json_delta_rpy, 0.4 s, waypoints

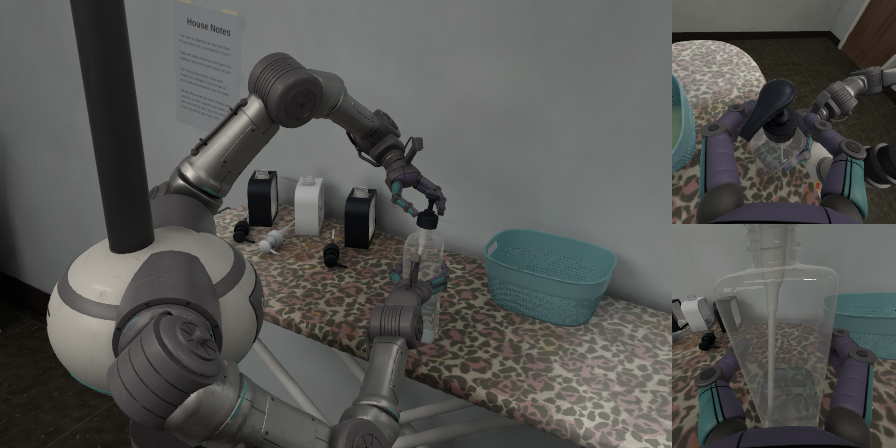R 389 169 852, 48 88 0, 88 -48 0, 52, tips 0 -32 96, 8 31 97, -8 31 97. L 390 175 951, 25 -86 -45, -94 -33 10, 38, tips 0 21 95, 8 -25 98, -8 -31 95. Camera 87 -763 1385, 16 89 -42, 98 -18 -1

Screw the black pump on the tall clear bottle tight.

{"right": {"position": {"x": 0.3, "y": -0.1, "z": -1.0}, "rotation": {"roll": 0.0, "pitch": 0.2, "yaw": 0.0}, "grip": 0.44, "thumb": {"thumb_x": 0.0, "thumb_y": 21.8, "thumb_z": -3.5}, "index": {"index_x": 0.0, "index_y": -18.4, "index_z": -2.7}, "middle": {"middle_x": 0.0, "middle_y": -18.3, "middle_z": -2.7}}, "left": {"position": {"x": 0.5, "y": -3.5, "z": 30.3}, "rotation": {"roll": 35.0, "pitch": 10.5, "yaw": 5.1}, "grip": 0.71, "thumb": {"thumb_x": 0.0, "thumb_y": 12.0, "thumb_z": 0.0}, "index": {"index_x": 0.0, "index_y": -8.3, "index_z": -1.1}, "middle": {"middle_x": 0.0, "middle_y": -7.0, "middle_z": 1.6}}}
